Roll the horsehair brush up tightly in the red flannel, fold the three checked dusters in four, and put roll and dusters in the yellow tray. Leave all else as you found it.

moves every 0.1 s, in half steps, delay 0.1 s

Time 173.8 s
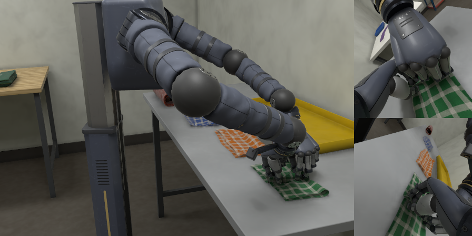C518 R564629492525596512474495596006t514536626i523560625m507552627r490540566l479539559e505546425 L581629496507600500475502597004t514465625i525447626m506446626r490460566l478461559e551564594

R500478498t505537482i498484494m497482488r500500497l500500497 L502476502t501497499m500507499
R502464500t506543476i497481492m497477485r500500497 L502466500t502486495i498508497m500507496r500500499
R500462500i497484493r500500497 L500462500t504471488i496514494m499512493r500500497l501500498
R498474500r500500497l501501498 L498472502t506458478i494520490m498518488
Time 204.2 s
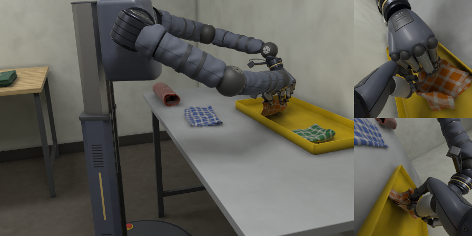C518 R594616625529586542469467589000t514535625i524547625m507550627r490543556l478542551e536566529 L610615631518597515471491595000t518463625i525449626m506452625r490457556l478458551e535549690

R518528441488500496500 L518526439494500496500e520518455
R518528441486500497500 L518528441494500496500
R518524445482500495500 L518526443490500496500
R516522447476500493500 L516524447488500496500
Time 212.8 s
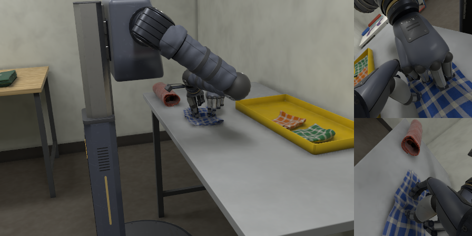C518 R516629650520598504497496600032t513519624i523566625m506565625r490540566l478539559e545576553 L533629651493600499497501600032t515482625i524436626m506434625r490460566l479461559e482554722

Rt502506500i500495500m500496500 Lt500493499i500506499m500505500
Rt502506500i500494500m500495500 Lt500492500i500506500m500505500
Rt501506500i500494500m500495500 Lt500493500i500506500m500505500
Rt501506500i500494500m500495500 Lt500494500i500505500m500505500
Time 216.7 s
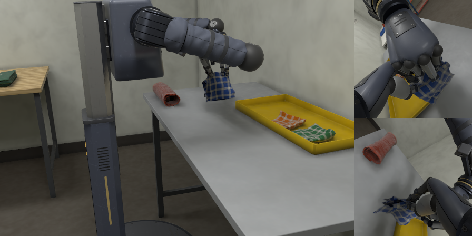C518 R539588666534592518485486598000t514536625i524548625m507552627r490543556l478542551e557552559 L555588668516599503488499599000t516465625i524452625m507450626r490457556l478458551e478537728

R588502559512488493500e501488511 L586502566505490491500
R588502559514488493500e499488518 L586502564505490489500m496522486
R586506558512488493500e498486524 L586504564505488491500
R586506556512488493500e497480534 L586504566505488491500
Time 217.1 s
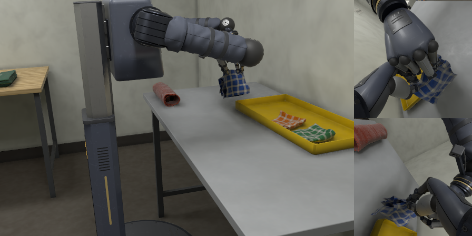C518 R561588681536588531474478594000t514536625i524548625m507552627r490543556l478542551e557549563 L577588684522597508478497598000t516465625i524452625m507451626r490457556l478458551e487538724

R586508556512488493500 L586504566507490489500
R579518552514490493500 L577516560506490491500t505456476
R558542538518494496500 L554542545507492496500
R533564523518496501500 L532564529509496498500e527518478
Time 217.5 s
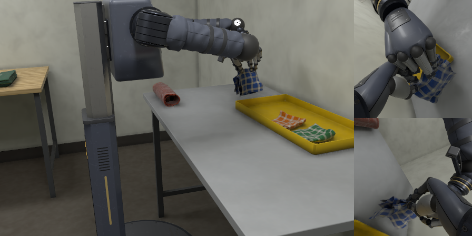C518 R575595691536583542468469589000t513536625i524548625m507552627r490543556l478542551e554549572 L591595696525596514472493596000t516465625i524452625m507451626r490457556l478458551e496541718

R514568510516500502500 L513566512509500498500e516518486
R505560495510502501500 L505554497507500498500
R507544473506500500500 L507540475
R515532452 L514528454
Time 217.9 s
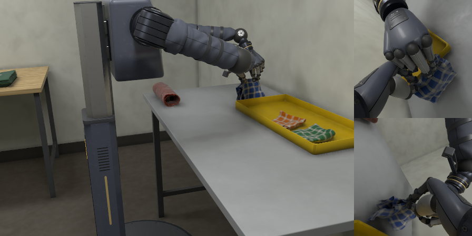C518 R578605689535580548468462587000t513536625i524548625m507552627r490543556l478542551e549560571 L593605693526595517472490595000t516465625i524452625m507451626r490457556l478458551e499545715

R518528439 L520526441
R519528435 L518526439
R517528436 L518526439
R516528438498500499500e504514447 L518526441e530508473
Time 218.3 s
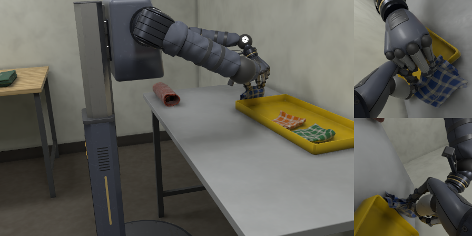C518 R582611675535580548468462587000t513536625i524548625m507552627r490543556l478542551e551565559 L597611680526595518472490595000t516465625i524452625m507451626r490457556l478458551e504548710

R516528438496500501500e505508450 L518528441498500499500
R518528439492500498500 L520526439496500499500
R518528441490500497500 L520528439496500499500
R518528441490500497500 L520528441497500497500
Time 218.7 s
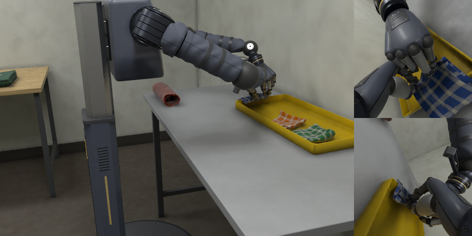C518 R586617662537582543467468589000t513536625i524548625m507552627r490543556l478542551e552567549 L602617667526595515472492596000t516465625i524452625m507451626r490457556l478458551e510551703

R518528441488500497500 L518528441495500497500
R518526441486500496500 L517526443493500496500
R517524443479500494500e516472471 L519526445489500495500
R516522448475500493500e520462480 L517524451489500495500
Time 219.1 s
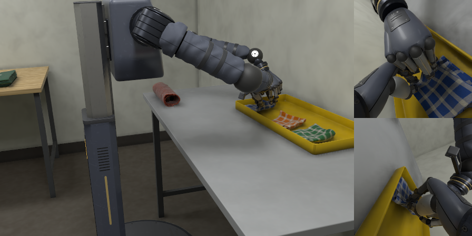C518 R590623650539585534467478592000t513536625i524548625m507552627r490543556l478542551e553565541 L605622655528595510471498596000t516465625i524452625m507451626r490457556l478458551e514556695

R513516460477500492500 L513520460488500497500
R508512471483500493500 L510514472490500497500
R502506486490500497500 L504508486
L501502496
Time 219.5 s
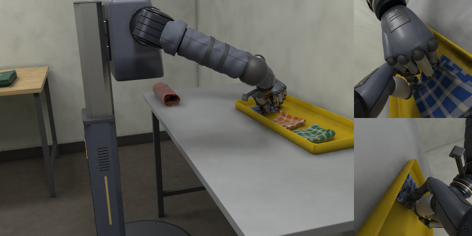C518 R592626643543587524466492594000t513536625i524548625m507552627r490543556l478542551e555560540 L607625648530595504471505596000t516465625i524452625m507451626r490457556l478458551e516560690

R500500500
hold
hold
R500500494t507541478i494482491m497479487 L503500497t504459479i493518491m497520487
R501498488t503519493i500501500m500499496r500498502l501499502 L505498489t501480493i499499500m499500497r500500503l501501502
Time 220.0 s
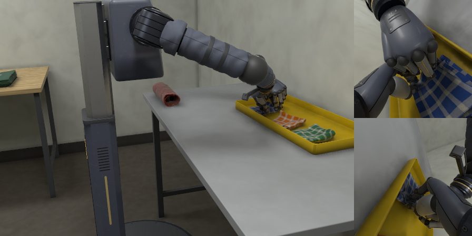C518 R592626643543587523466492594000t513536625i524548625m507552627r490543556l478542551e555560539 L607626648530595504471505596000t516465625i524452625m507451626r490457556l478458551e516560689

R504492485t501480502i502532504m500530501r500499504l501499503 L506492485t499518502i502470504m500467502r500501504l501503504
R504484485t501458500i501550501m499542500r500498509l501498507 L506486485t499540500i502453501m500451499r500501506l501502507e509486498
R503468490t501451499i499546498m499545498l501498506 L503470490t498546500i501456498m500456498r500501504
R502454494t501471497m499525497r500499505 L498454501t499530498i497474496l500500504
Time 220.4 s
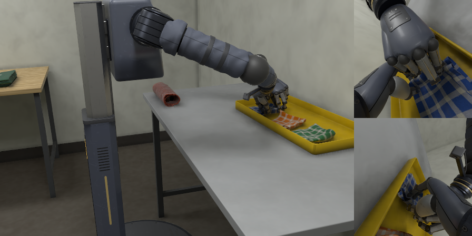C518 R593623640543587523466492594059t514511627i526585629m507585628r490541562l479540556e556558536 L609623645530595504471505596059t515488627i527416629m507413628r490458561l479461556e517557689

R510442478i499508498m500509498r500500502l500500502 L491440525t500511498m500493499r500500502
R515436458t500499500e508462455 L483434547t500502499
R513436441502506501500r500500501l500500501e504460439 L471436571498500501500r500500502
R507444442505514503500 L460444580495496503500r500500502
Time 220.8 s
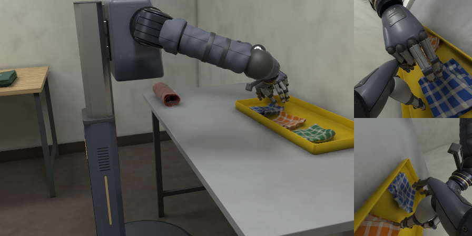C518 R595609631543587523468491594093t515493624i524601625m506601625r490541566l479539559e558551526 L605609654530595504471505596092t515507624i523400625m507400625r490459564l479461559e513551700

R497466464511528507500e487504449 L459462568483482508500
R487484493516542508500e477540469 L460478547471468515500r500501501
R481494507518550509500e471564486 L459490537466462520500r500501501
R480494511518552509500e465578499 L458492532466462520500
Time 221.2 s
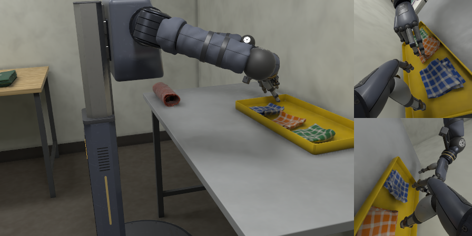C518 R594604627544587521491482598092t515493624i524601625m506601625r490541566l479539560e553557518 L597603665523597494455516588092t515507624i523400625m507400626r490459565l479461559e501550712

R479496515518552509500 L459496529469466517500
R477496517518552509500 L460496525473470516500e450498532
R475496518521552508500 L468496520476474512500
R474498520519550507500 L473498518481478509500
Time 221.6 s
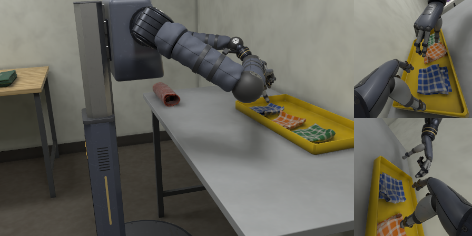C518 R589603630545588516530469590092t515493624i524601625m506601625r490541566l479539560e544575523 L588602670514596477432527569092t515507624i523400625m507400626r490460566l479461559e490551719

R474500520518550509500 L478498513485484509500
R474498520518552509500 L485498510490488508500
R474498520519552507500 L493500504
R474498520519552507500e466536567 L498500501498498501500
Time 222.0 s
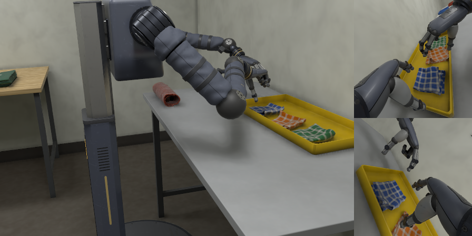C518 R583602634544589512563460566092t515493624i524601625m506601625r490541566l479539560e533589536 L584601673512594468423529557092t515507624i523400625m507400626r490460566l479461559e485551722

R472498519518550509500e471526569
R474498520516550508500e465524576
R474498520516550508500e458522580
R472496519518550509500e462514579
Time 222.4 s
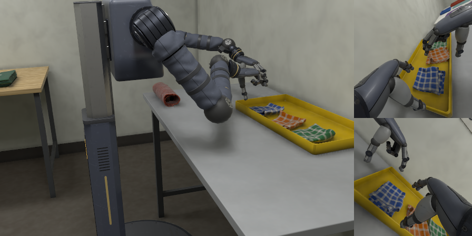C518 R578602638542591508585458531092t515493624i524601625m506601625r490541566l479539560e525594552 L584601673512594468423529557092t515507624i523400625m507400626r490460566l479461559e485551722

R472498519518550509500e479498571
R475498518516548508500e499482566
R479498517516544508500e509474558
R481498516514540508500e511474551
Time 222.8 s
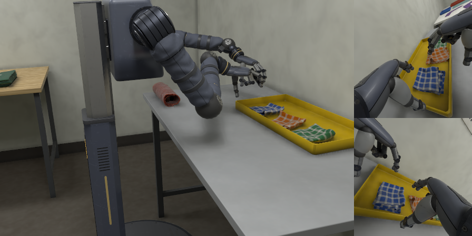C518 R572602642538592506592463492092t515493624i524601625m506601625r490541566l479539560e524592566 L583601673512594468423529557092t515507624i523400625m507400626r490460566l479461559e485551722

R482498512511534507500e511476544
R485498510509528505500e507478535
R490498508509522505500e503484528
R490498506507516504500e501488521
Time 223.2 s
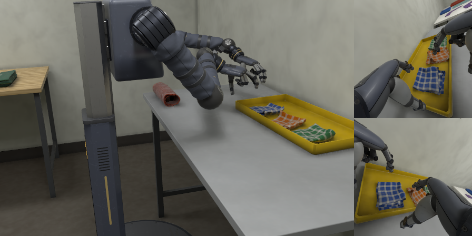C518 R568601644535593505589468466092t515493624i524601625m506601625r490541566l479539560e525587574 L584601673512594468423529557092t515507624i523400625m507400626r490460566l479461559e485551722

R496500501503510503500e501494511
hold
R500500500
hold
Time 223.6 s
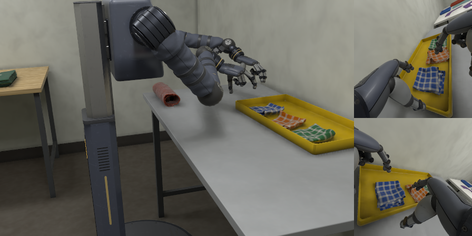C518 R567601645534594505587471460092t515493624i524601625m506601625r490541566l479539560e525587575 L584601673512594468423529557092t515507624i523400625m507400626r490460566l479461559e485551722

hold
Re516490496
Re529480493
Re526482495
hold
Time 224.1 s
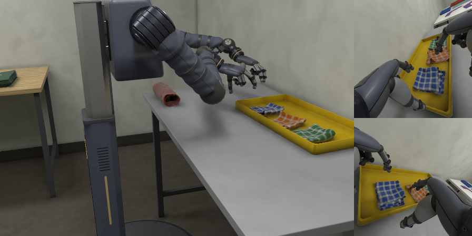C518 R567601645534594505587470460092t515493624i524601625m506601625r490541566l479539560e529584574 L584601673512594468423529557092t515507624i523400625m507400626r490460566l479461559e485551722

hold
hold
B500500502
B499500510
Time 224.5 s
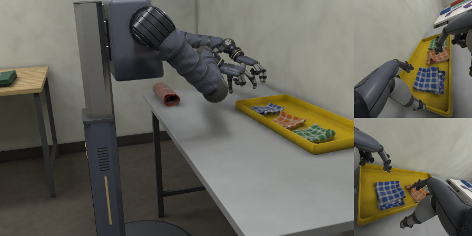C518 R567601645534594505587471460092t515493624i524601625m506601625r490541566l479539560e530583574 L583601673512594468423529557092t515507624i523400625m507400626r490460566l479461559e485551722

B498500522
L498500501 B497500533
R497498503 L495500503 B497500543
L497500503 B496500552
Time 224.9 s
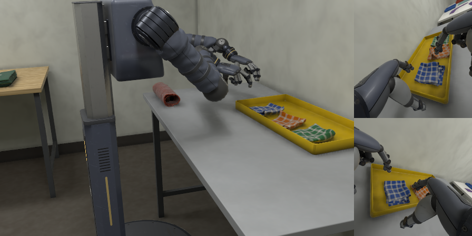C518 R559601658533594509591471471092t515493624i524601625m506601625r490541566l479539560e530583582 L572601687515594469417529548092t515507624i523400625m507400626r490460566l479461559e472551724

R499500502 B495500560
B494500566
L496498498 B494500572
L496498500 B494500576
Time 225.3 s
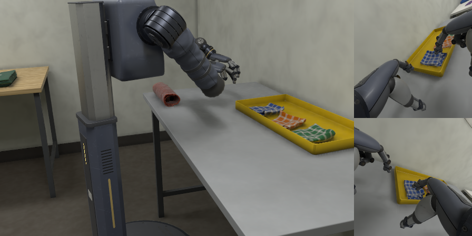C518 R544601676531594515595471487092t515493624i524601625m506601625r490541566l479539560e528583597 L551601707520594472410529532092t515507624i523400625m507400626r490460566l479461559e442551725

B494499578
L500500500 B494499578
B494499576
B494500573
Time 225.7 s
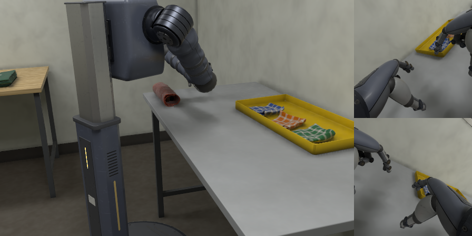C518 R515601697526594522595471512092t515493624i524601625m506601625r490541566l479539560e522583615 L514601729527594479405529507092t515507624i523400625m507400626r490460566l479461559e408551719

B494500569
B494500564
B495500557
L502500499 B496500548
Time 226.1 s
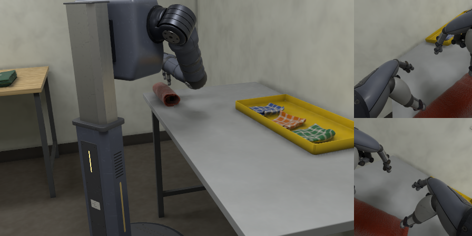C518 R492601706522594527591471530092t515493624i524601625m506601625r490541566l479539560e513583628 L485601738531594484405529489092t515507624i523400625m507400626r490460566l479461559e382551707

L504500499 B497500538
B498500527
R503500498 B499500516
L504500498 B499500506
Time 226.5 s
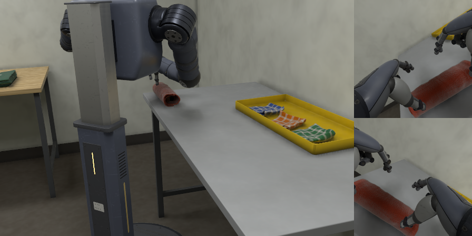C518 R483601709520594528588471536092t515493624i524601625m506601625r490541566l479539560e509583633 L474601740532594486406529483092t515507624i523400625m507400626r490460566l479461559e371551701

R504500498
hold
hold
hold
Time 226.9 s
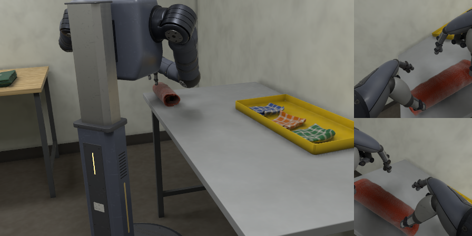C518 R483601708519594528588471536092t515493624i524601625m506601625r490541566l479539560e509583633 L474601739532594486406529483092t515507624i523400625m507400626r490460566l479461559e371551701

R502510499500502500500 L506510499500502500500
R506522499500504500500e506500499 L513520500500504500500
R508524498500504500500e510496502 L513524500500506500500
R508518498500504500500e508496502 L512520501
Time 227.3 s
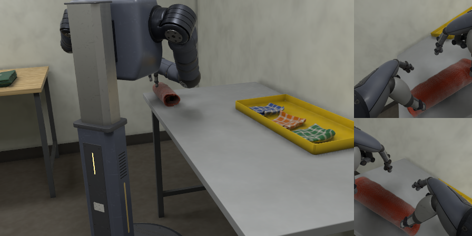C518 R485605708520594528589471534092t515493624i524601625m506601625r490541566l479539560e510583632 L476605739531594485405529486092t515507624i523400625m507400626r490460566l479461559e374553701

R504510498e504498503
L502502499
hold
R500500500
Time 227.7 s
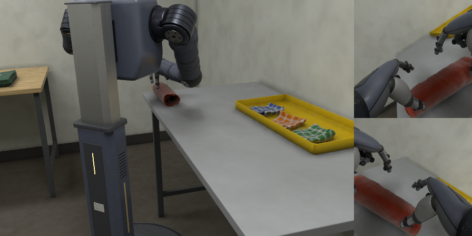C518 R485606708520594528589471534092t515493624i524601625m506601625r490541566l479539560e511583633 L477606739531594485405529486092t515507624i523400625m507400626r490460566l479461559e375554701

R500504500 L500504500
R501520497e504498500 L499520498
R501538497e512496501 L501538497
R503550496e515494503 L500550496
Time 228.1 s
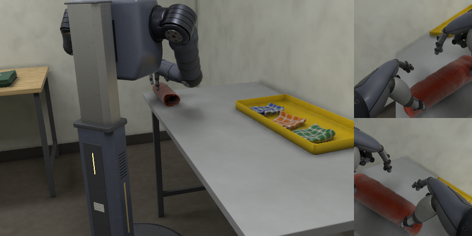C518 R485610708520594528589471534092t515493624i524601625m506601625r490541566l479539560e512583633 L477611739531594485405529486092t515507624i523400625m507400626r490460566l479461559e376556700

R503554496e517490507 L501554497
R503548496e513490507 L501548497
R501536497e505498502 L502536495
R501518497 L501518497
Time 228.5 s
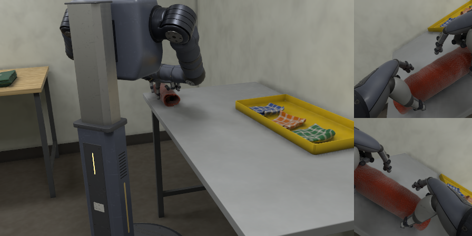C518 R485621707521594528589470533092t515493624i524601625m506601625r490541566l479539560e515581634 L477621738531594485405529486092t515507624i523400625m507400626r490460566l479461559e378562699

hold
hold
hold
R500506500t500504500i500496500m500495500 L500506500t500494500i500505500m500504499
R500514500t500512500i500488500m500488500 L500514500t500486500i500513500m500511499
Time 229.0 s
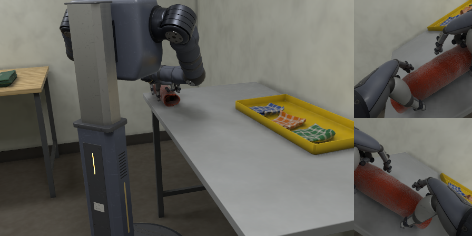C518 R485622707520594528589471534092t515493624i524600626m506600625r490541566l479539560e515582633 L477621738531594486405529486092t515507624i523400625m507400626r490460566l479461559e379562699

R500516500m500488500 L500516500t500487500i500512500m500512500
R500514500t500510499i500490499m500488500 L500514500t500487500i500512500m500513500
Rt500511500i500489500m500488500 L499510498t500486500i500512500m500512500
Rt500512500i500488500m500488500 Lt500486500i500512500m500512500
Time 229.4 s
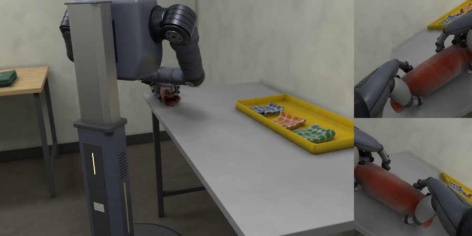C518 R485625707520594528589471534065t515507624i524587625m506586625r490541566l479539560e514583633 L477624738531594486405529486061t515491624i523415625m507415625r490460565l479461559e379564698

Rt500512500i500487500m500488500 Lt500489500i500512500m500512500
R500502500t500510500i500488500m500490500 Lt500494500i500501500m500507500
Rt500498500i500495500m500495500 Lt501492499i500504499m500503499
Rt500499500i499499500 Lt501482497i499509499m499507498r500500498l500500497
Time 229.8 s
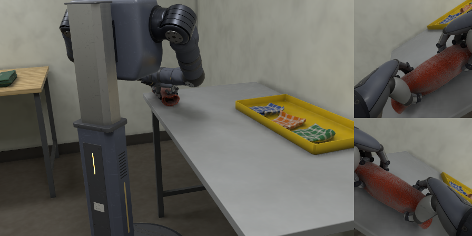C518 R485625707520594528590471533049t515512625i524577626m506574626r490541566l479539560e514583632 L477624738531594486406529486049t515485625i524420625m507423626r490460565l479461559e379564698

Rt500509499i499495499m500495499r500500499l500500499 Lt502476495i499512498m499510497r500500497l501500497
Rt501519497i499491498m500492497r500500497l500500497
R500500500t501525496i499488498m499489497l501500497 Lt502477495i499512498m500510497r500500497l501499498
Rt501525496i499488498m499489497r500500497 Ll500500498
